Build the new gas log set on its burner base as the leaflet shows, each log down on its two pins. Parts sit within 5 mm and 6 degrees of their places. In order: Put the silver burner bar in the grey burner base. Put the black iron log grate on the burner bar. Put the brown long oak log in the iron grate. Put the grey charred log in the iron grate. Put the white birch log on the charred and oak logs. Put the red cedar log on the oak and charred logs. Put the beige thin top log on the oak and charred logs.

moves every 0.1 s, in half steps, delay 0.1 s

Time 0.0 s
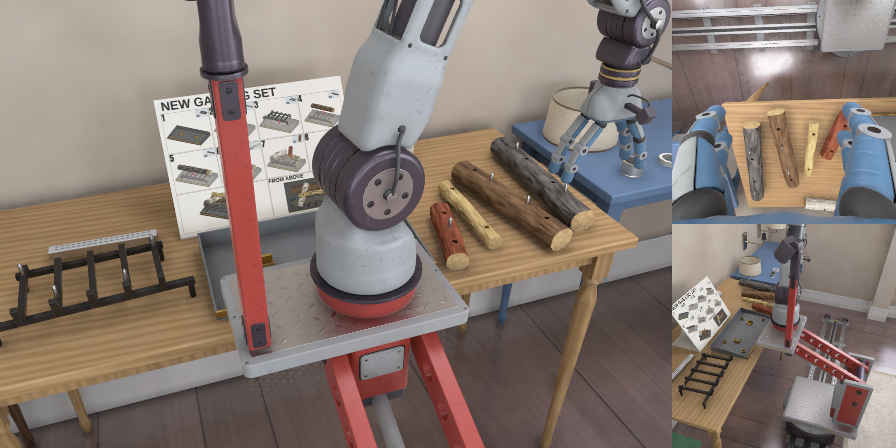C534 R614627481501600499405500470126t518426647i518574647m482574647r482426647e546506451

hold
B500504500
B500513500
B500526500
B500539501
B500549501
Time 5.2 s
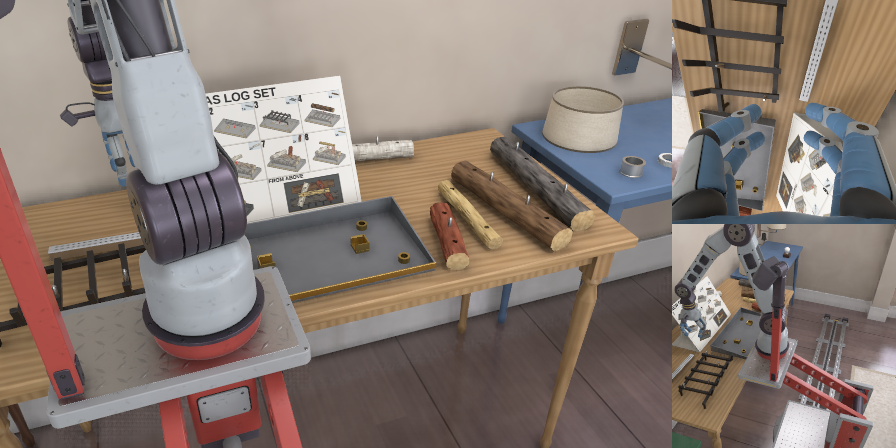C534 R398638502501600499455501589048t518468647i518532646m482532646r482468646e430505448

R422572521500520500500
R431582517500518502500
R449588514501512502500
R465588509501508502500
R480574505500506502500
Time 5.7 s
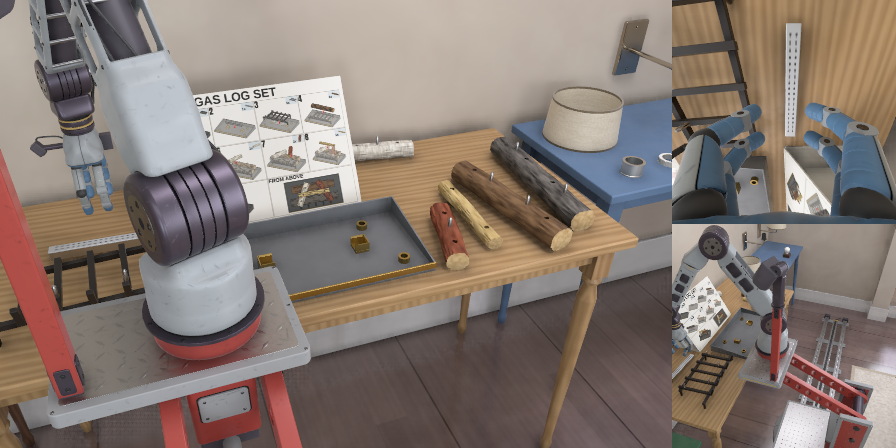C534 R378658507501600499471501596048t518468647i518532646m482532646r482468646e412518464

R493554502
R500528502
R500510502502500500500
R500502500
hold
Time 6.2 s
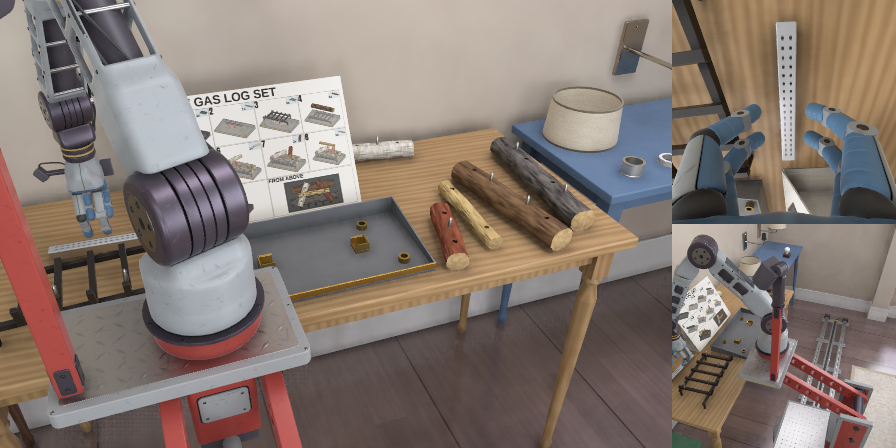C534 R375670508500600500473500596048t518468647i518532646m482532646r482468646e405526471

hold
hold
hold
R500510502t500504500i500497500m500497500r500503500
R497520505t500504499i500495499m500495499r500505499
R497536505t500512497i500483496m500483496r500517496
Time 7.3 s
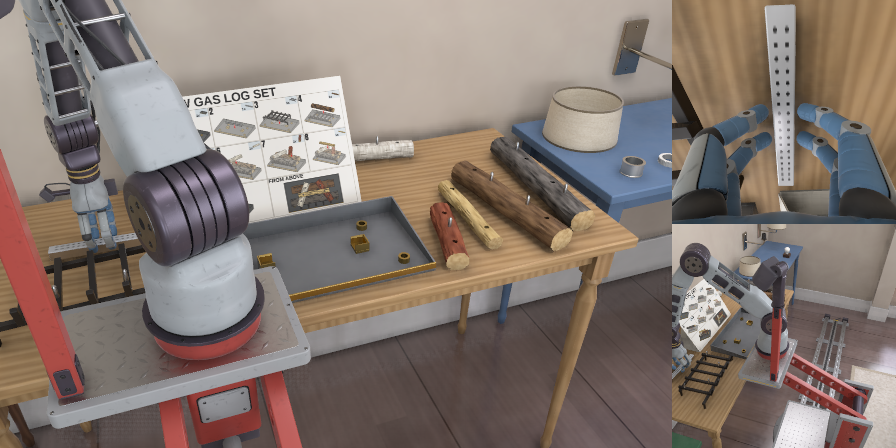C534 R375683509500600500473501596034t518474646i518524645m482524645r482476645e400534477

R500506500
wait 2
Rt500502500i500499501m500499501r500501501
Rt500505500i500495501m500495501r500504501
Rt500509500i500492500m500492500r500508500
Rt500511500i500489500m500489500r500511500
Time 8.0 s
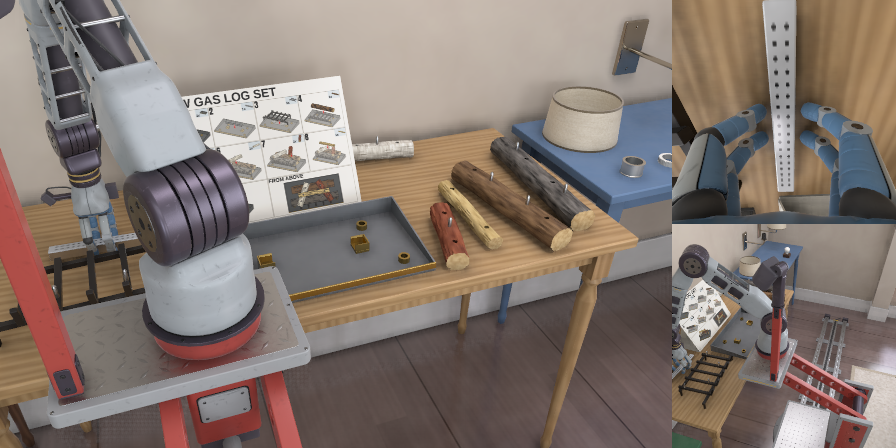C534 R375684509500600500473500596035t518475647i518526647m482526647r482474647e399536478

Rt500505500i500495500m500495500r500506500
Rt500506498i500489497m500489497r500511497
Rt500514494i500479491m500478491r500520491
Rt500523489i500467483m500467483r500532483
R500498500t500523488i500467482m500467482r500532482
R502482500i500468483
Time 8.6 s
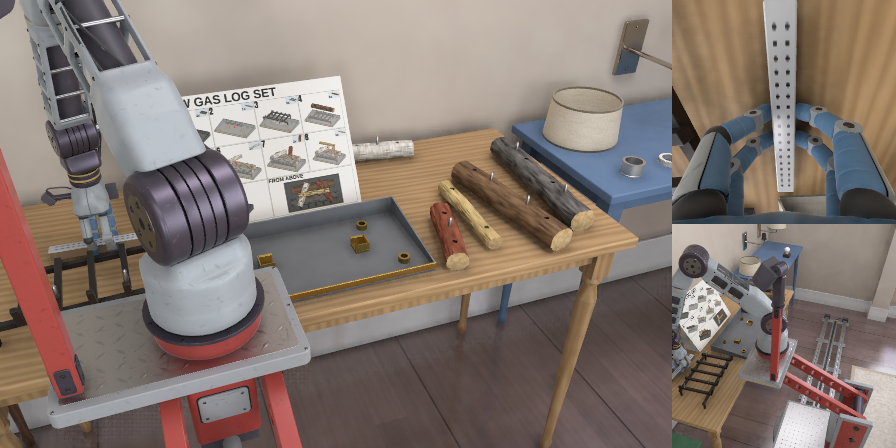C534 R375684509500600500473500596019t518482646i518518646m482518646r482482646e399536478

R504462499t500522489m500468483r500531484
R513438497
R528422497
R551418493
R571426489500498500500
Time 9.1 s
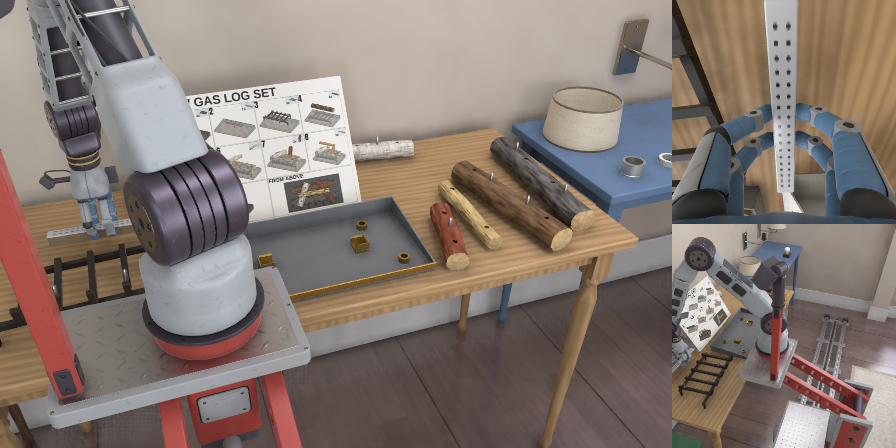C534 R378672509500600500473500596018t518483645i518518646m482517646r482483645e406527472

R586440487
R592454487
R599464486
R601472485
R603478483500498498500
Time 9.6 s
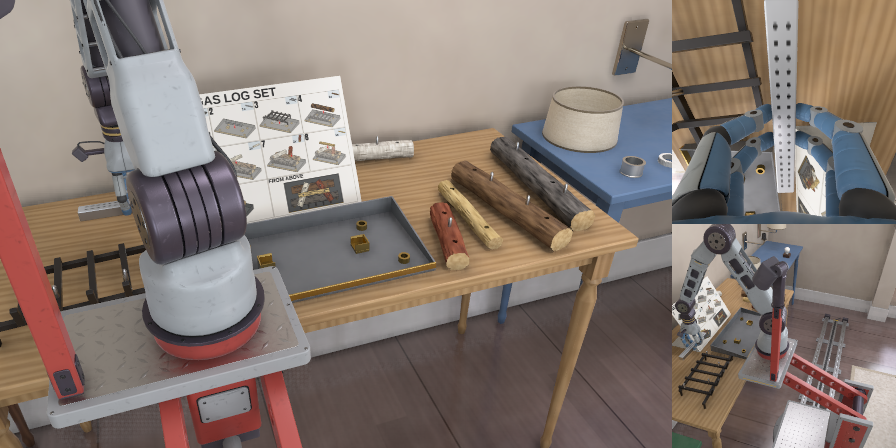C534 R401657505499600500473500596018t518483645i518518646m482517646r482483645e424513463

R603484483
R605488484
R605492486498498500500
R605496486
R605502484
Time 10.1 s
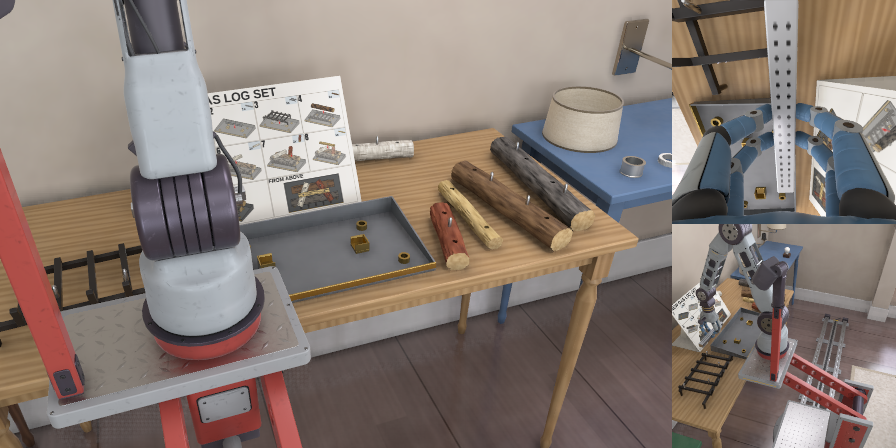C534 R429653501499600500471500596018t518483645i518518646m482517646r482483645e440507457

R605504486
R605508486
R605514486500498498500
R605518484
R603526485
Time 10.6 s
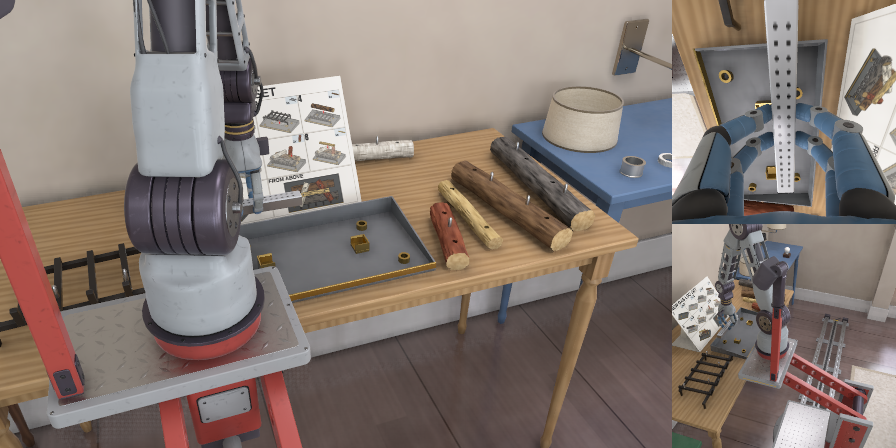C534 R458655497499600500470500595018t518483645i518518646m482517646r482483645e454507457

R598536488
R585552489
R571560489500498498500
R545560495
R519550499
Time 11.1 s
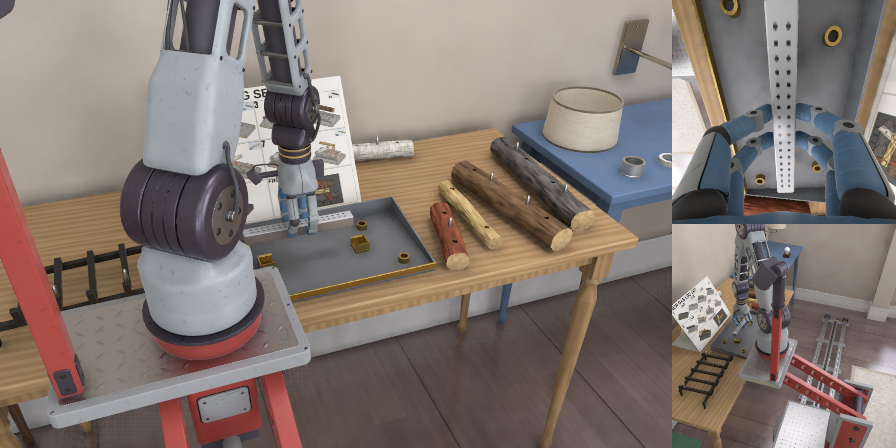C534 R482666493499600500469500595018t518483645i518518646m482517646r482483645e471514466

R504530501
R502512500
hold
R500500500
hold
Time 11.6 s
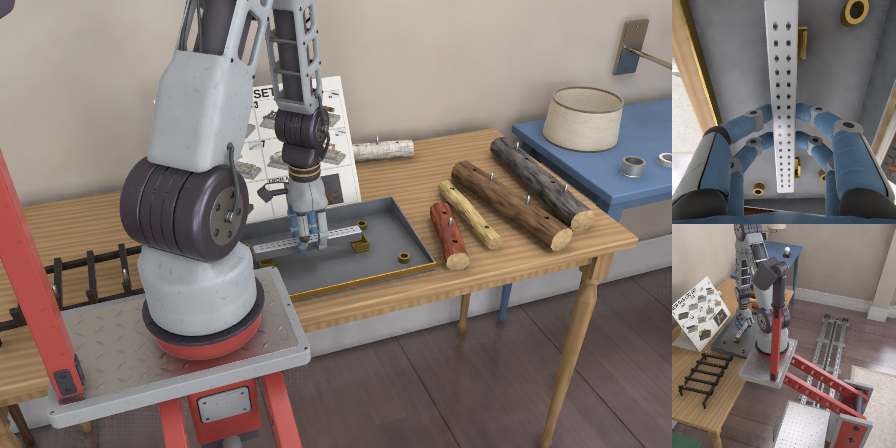C534 R485674493500600500469500595018t518483645i518518646m482517646r482483645e476519473

hold
R501500502
R505500505
R506502508
R506502508
R506502508
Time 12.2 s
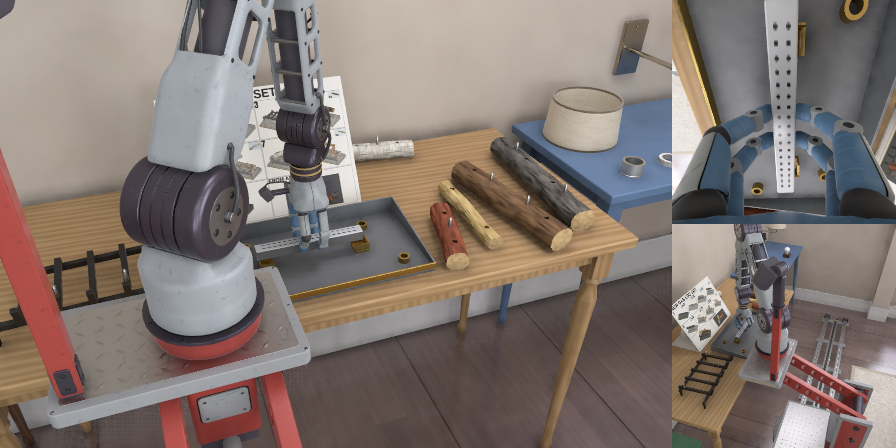C534 R486674494500600500469500595018t518483645i518518646m482517646r482483645e476520474

R506502508
R506504510
R504504507t500521490i500467482m500467482r500530485
R503506503
R502510500
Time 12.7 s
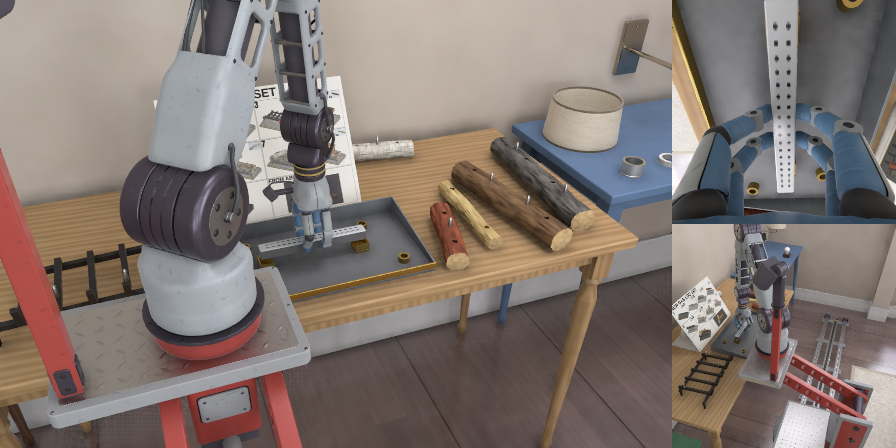C534 R487675496500600500469500595018t518483645i518518646m482517646r482483645e477521475

R500512500
R498510500
R500508500
R500510500
R500510500
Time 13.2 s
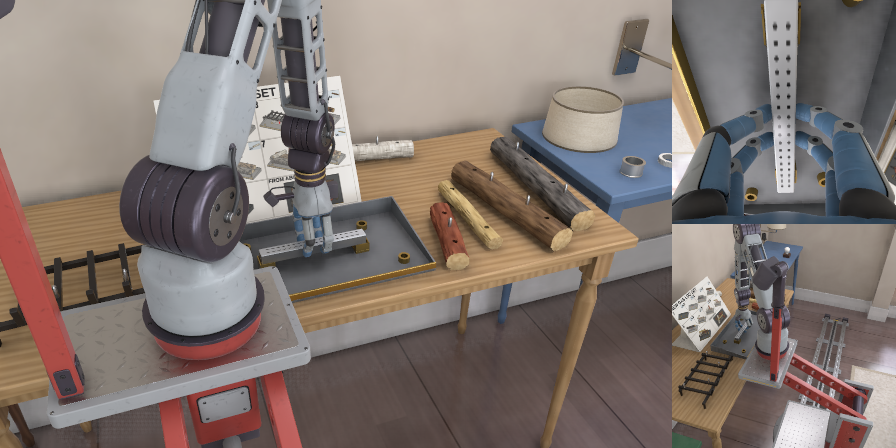C534 R487678496500600500469500595018t518483645i518517646m482517646r482483645e479523478

R500510500
R500508500
R500508500
hold
hold
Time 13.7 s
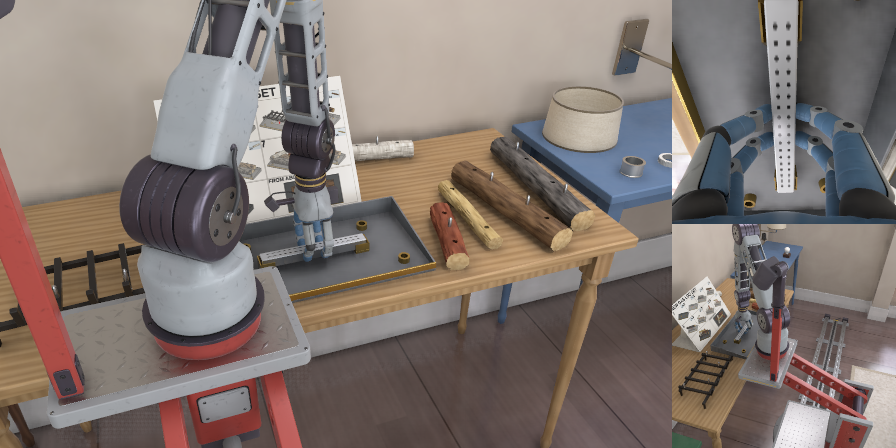C534 R487681496500600500469500595018t518483645i518517646m482517646r482483645e480526480

hold
hold
Rt500513495i500479491m500479491r500519493
R500498498t500502499i500496499m500496499r500504499
R500496498t500499500i500501500m500501500r500499500
R500492500
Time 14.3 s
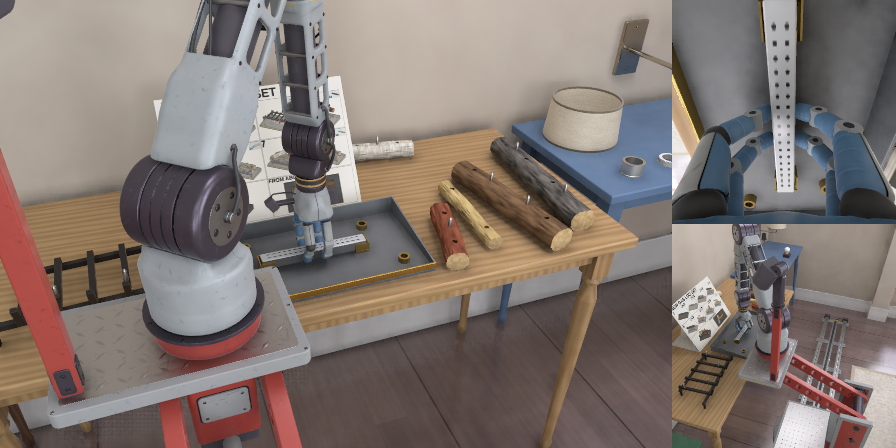C534 R487681496500600500469500595021t518482646i518518646m482518646r482482646e480526480

R498478500t500500499
R494462500500498500500t500499500i500500499m500500499r500500499
R476444504500490500500t500497500i500503500m500503500r500497500
R454434509500480500500t500492500i500509500m500509500r500492500
R426438508500468500500t500492501r500492501
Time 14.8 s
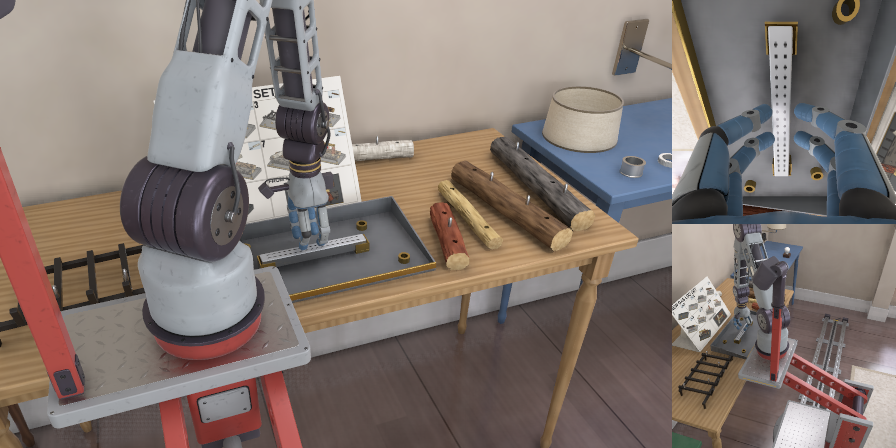C534 R484671496500600501464500593025t518479646i518520646m482520646r482480646e475519474

R403450506500460500500r500494501
R392464501500456502500
R389472496498452501500r500498500
R387480491500450502500i500501501
R386484487500450502500r500499500
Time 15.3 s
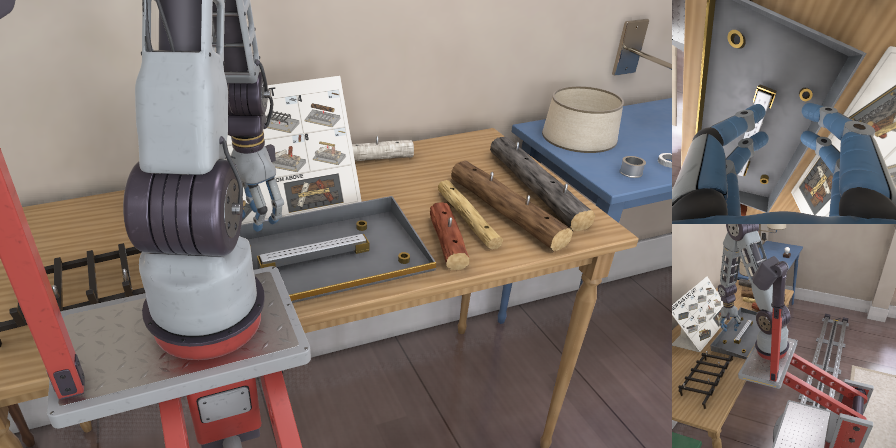C534 R457660497501600500431500572040t518472647i518528646m482528646r482472646e455510463

R388488479500450502500
R387492475500450502500
R388494469500450502500
R389496465500448502500
R391498459500448502500
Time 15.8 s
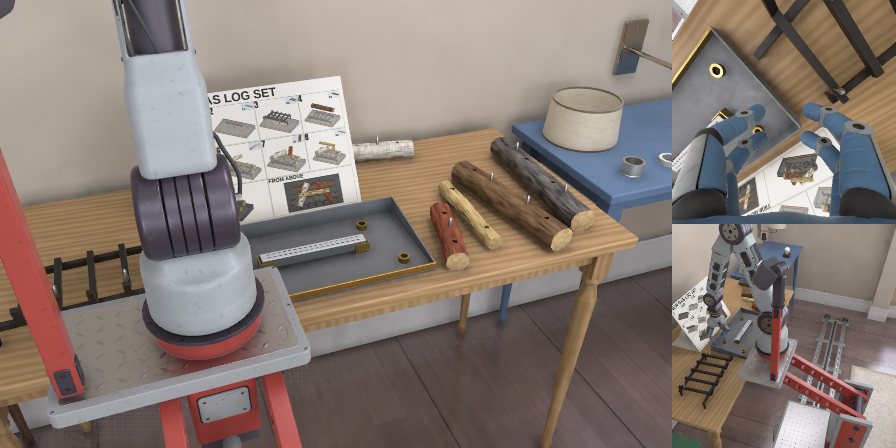C534 R426657490501600500406501533041t518472647i518529647m482528646r482472647e438507456

R392500456500450502500
R395502450500450502500
R398504447500452502500
R405506445500454502500
R414508443498456501500
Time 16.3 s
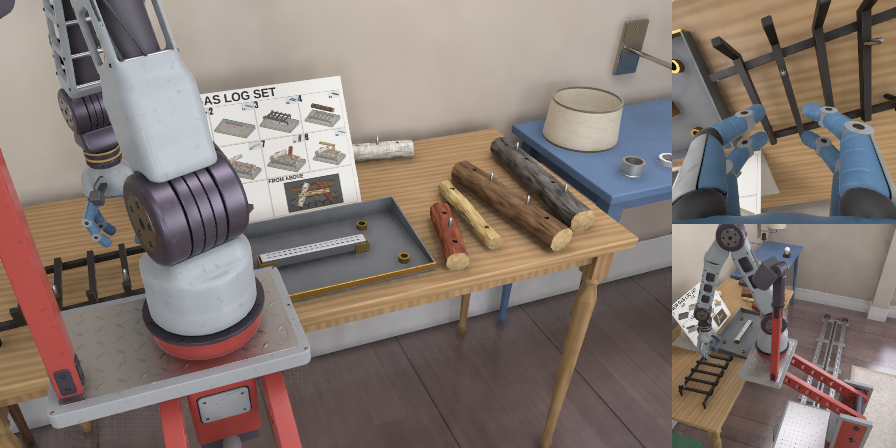C534 R398657477501600501401501487041t518472647i518529647m482528646r482472647e423508449

R434510452498466501500
R453512465500478502500
R476510481500488502500
R491506494
hold
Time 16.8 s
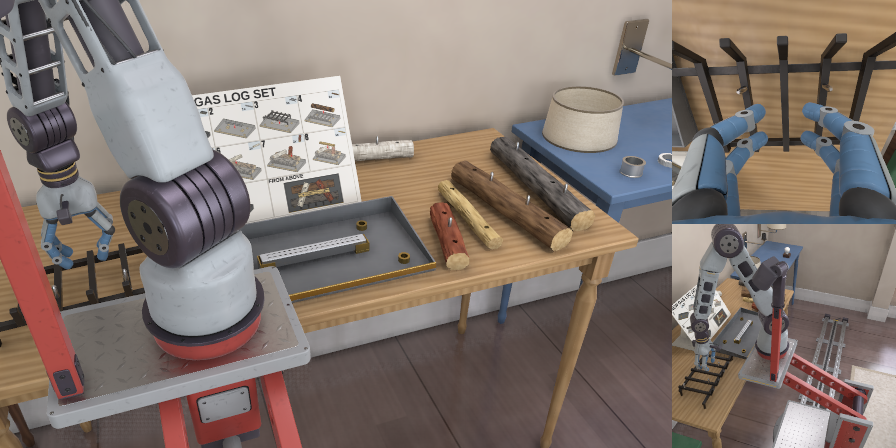C534 R385660467501600500407501464041t518472647i518529647m482528646r482472647e413510445

hold
hold
hold
R500510498t500502500i500498500m500499501r500502500
R500524498t500505500i500494500m500496501r500505500
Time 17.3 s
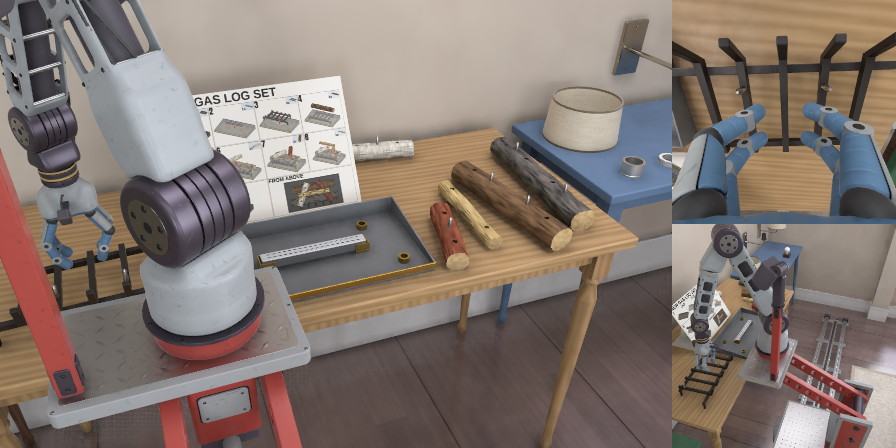C534 R384660467500600500407500464041t518472647i518529647m482528646r482472647e413510445

R499540498t500505500
R498550500t500504500i500495500m500495500r500505500
R500552500t500506498i500491497m500491497r500508498
R500546500t500501500i500498500m500498500r500501500
R500532498r500500501
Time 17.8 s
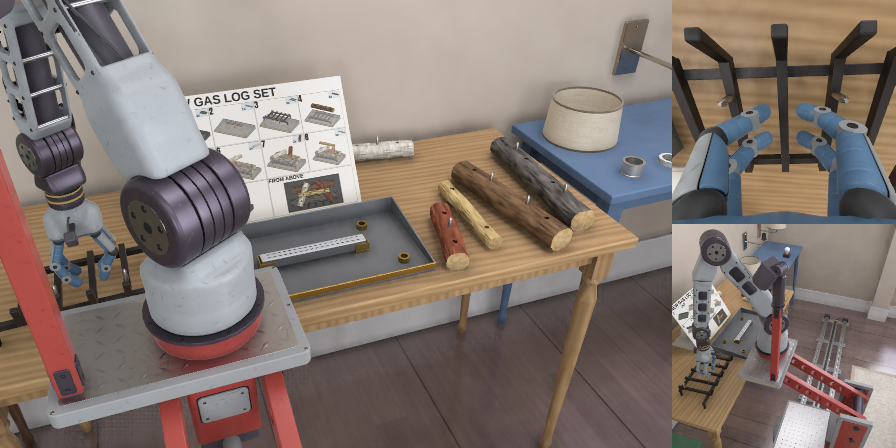C534 R384672467500600500407500464024t518480646i518520646m482521646r482479646e403517452

R500518500i500503501m500502501r500498501
R500508500
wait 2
Rt500502500i500498500m500498500r500502500
Rt500505500i500495500m500495500r500505500
hold
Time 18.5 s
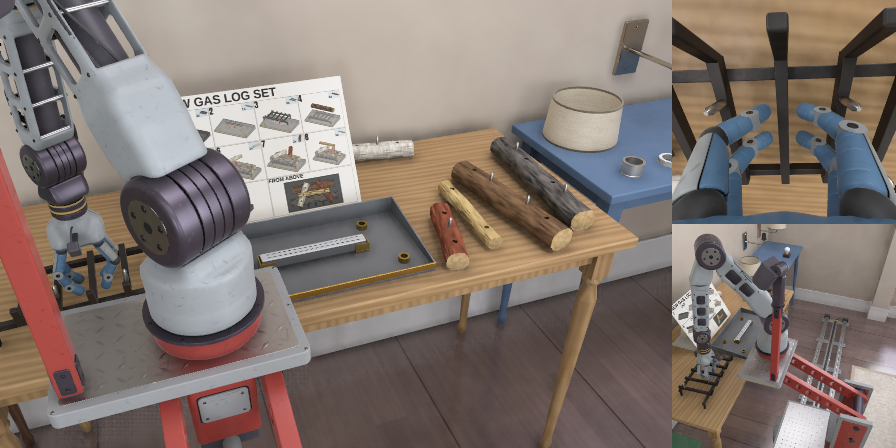C534 R384675467500600500407500464027t518479647i518522647m482522647r482478647e399520455

Rt500505500i500495500m500495500r500505500
Rt500505500i500495500m500495500r500505500
Rt500505500i500495500m500495500r500505500
Rt500505500i500495500m500495500r500505500
Rt500499500i500495500m500495500r500505500
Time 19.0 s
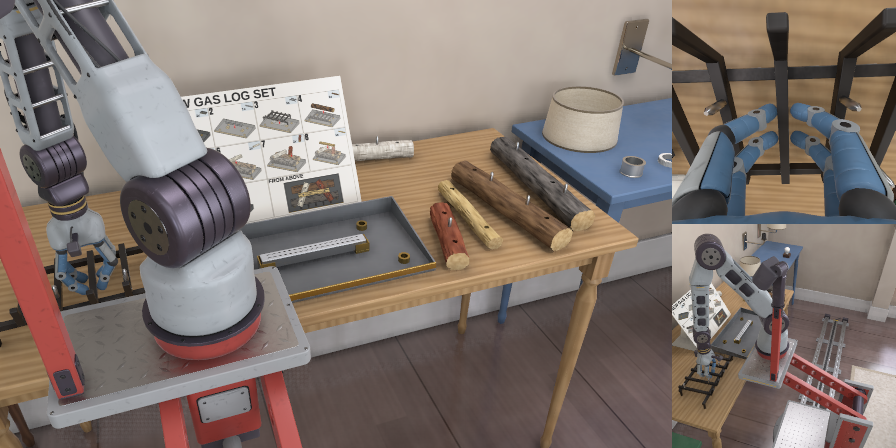C534 R384675467500600500407500464012t518486647i518515647m482514647r482486647e399520455

Rt500499500i500495500m500498500r500501500
Rt500506498i500493497m500493497r500508497
Rt500516493i500480490m500480490r500521490
Rt500524488i500469481m500469481r500532481
R502496500t500525486i500467479m500467479r500534479
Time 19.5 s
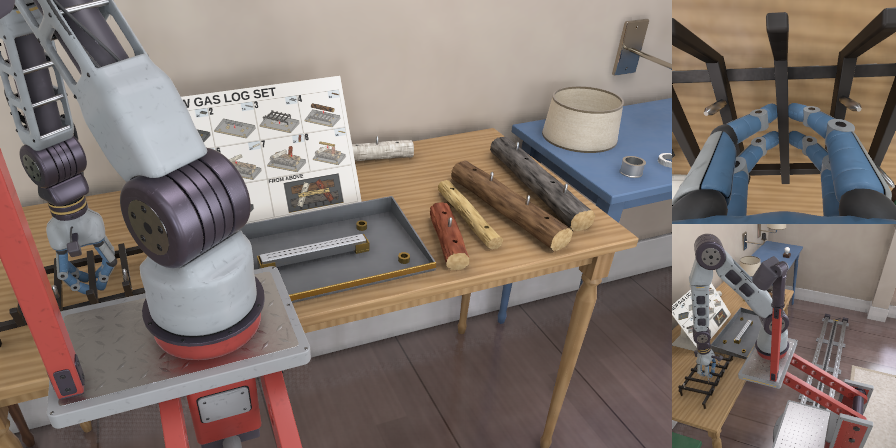C534 R384675467500600500407500464006t518488646i518511646m482511646r482489646e399520455

R502482500t500524487m500467480
R505462503
R518436517
R538412530
R557416542
R574434550
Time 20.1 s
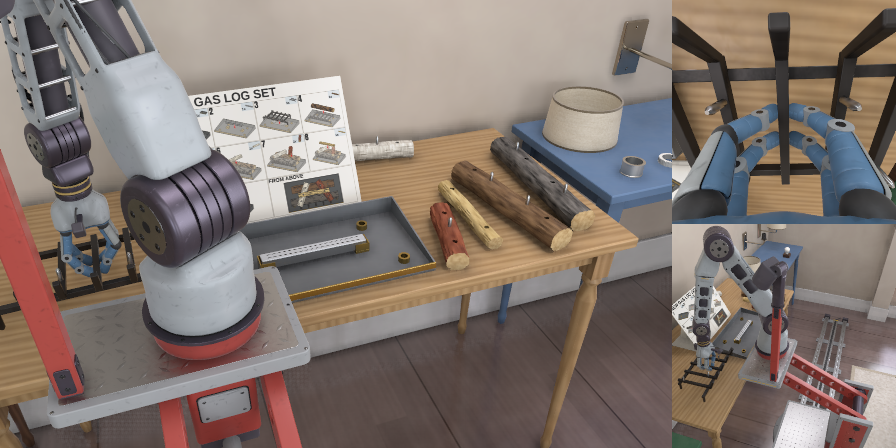C534 R389665470500600500407500464006t518489646i518511646m482511646r482489646e411512450

R586454553500502500500
R593462549
R596470545
R596476543500502498500
R599480540
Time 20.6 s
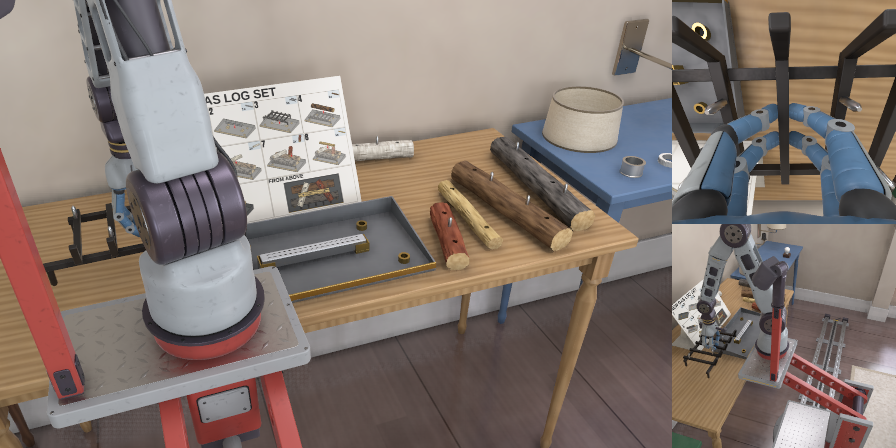C534 R412654483499600500406499465006t518489646i518511646m482511646r482489646e431506449

R602482537500502498500
R604486531
R605490527500502498500
R606492521
R607494517
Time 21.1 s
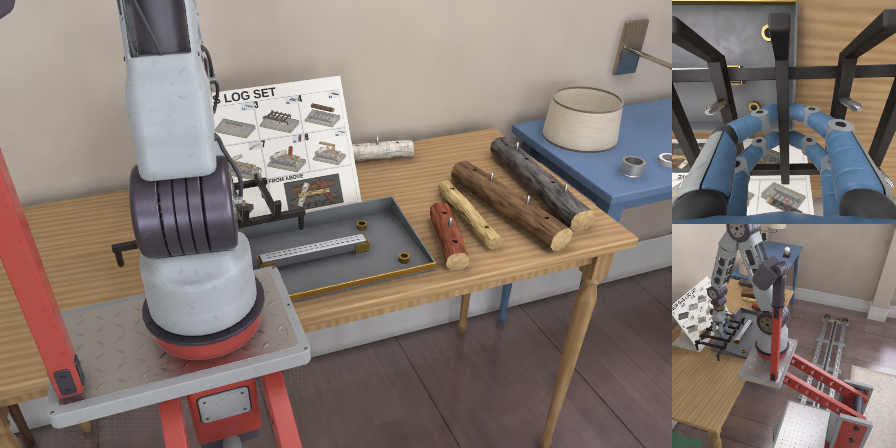C534 R440653492499600500406499467005t518489646i518511646m482511646r482489646e445505452

R606498513500502498500
R607502509
R608506505
R605510500500502498500
R599522494
